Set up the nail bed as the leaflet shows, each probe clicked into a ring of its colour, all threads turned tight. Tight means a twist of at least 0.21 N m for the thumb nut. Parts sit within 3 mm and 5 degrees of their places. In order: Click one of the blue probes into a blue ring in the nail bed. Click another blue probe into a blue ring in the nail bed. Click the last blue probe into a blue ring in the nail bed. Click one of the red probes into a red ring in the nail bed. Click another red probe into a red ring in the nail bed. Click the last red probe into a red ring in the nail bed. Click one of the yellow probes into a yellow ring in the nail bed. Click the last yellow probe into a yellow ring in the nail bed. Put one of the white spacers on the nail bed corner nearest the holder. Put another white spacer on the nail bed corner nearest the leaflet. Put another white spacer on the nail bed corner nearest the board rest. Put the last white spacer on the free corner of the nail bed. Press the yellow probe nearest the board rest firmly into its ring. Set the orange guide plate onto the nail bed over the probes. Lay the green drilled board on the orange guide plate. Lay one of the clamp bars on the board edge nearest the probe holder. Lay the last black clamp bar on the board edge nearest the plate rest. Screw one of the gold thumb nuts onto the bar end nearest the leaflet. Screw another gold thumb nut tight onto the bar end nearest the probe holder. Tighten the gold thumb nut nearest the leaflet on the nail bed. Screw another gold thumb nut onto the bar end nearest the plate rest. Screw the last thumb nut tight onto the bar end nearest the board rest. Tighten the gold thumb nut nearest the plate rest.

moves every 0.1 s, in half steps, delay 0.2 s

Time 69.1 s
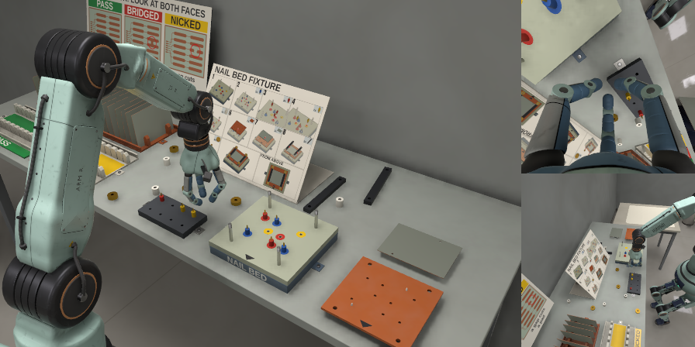C534 R455690506501600499402501520021t500481647i516509647m484509647e424576443

R413512564
R416512562502502502500
R420514559
R429516552
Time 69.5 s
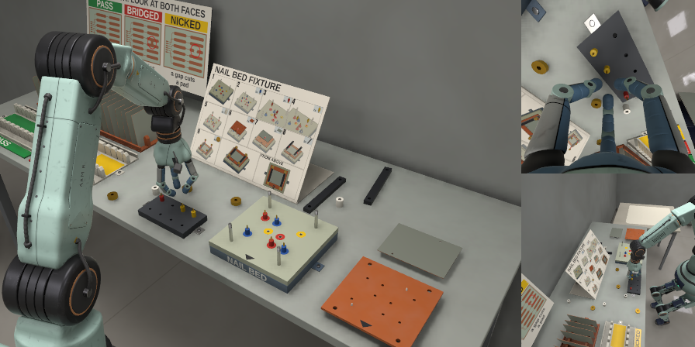C534 R436693520500600499402501521021t500481647i516509647m484509647e421579451

R458522531
R487526510
R500518500
hold
